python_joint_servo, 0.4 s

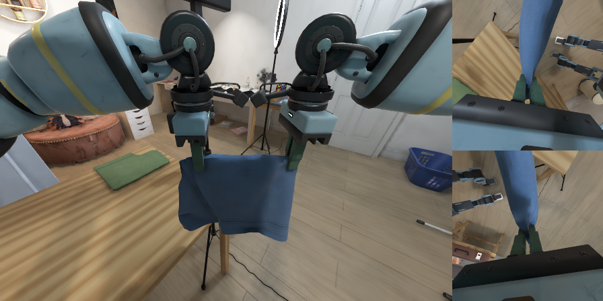R joints 147 32 -91 94 -66 102 -27, 492 -144 583, 0 0 -100, 100 4 0, 8. L joints 143 19 -84 89 -69 103 -16, 486 56 584, 1 0 -100, -100 -2 -1, 10. Torso joints 355. Base. Head 0 32. Camera 222 -1 778, 85 0 -52, 0 -100 0
right.servo_j([2.570, 0.553, -1.580, 1.646, -1.156, 1.773, -0.476])
right.gripper.move(0.008)
left.servo_j([2.493, 0.331, -1.462, 1.547, -1.209, 1.805, -0.271])
left.gripper.move(0.010)
torso.move(0.355)
base.move(0.000, 0.000, 0.000)
head.move(-0.001, 0.550)

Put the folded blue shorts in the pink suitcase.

right.servo_j([2.572, 0.550, -1.579, 1.645, -1.158, 1.773, -0.476])
right.gripper.move(0.005)
left.servo_j([2.494, 0.326, -1.466, 1.538, -1.207, 1.814, -0.271])
left.gripper.move(0.006)
base.move(-0.002, -0.002, -0.021)
head.move(0.001, 0.550)
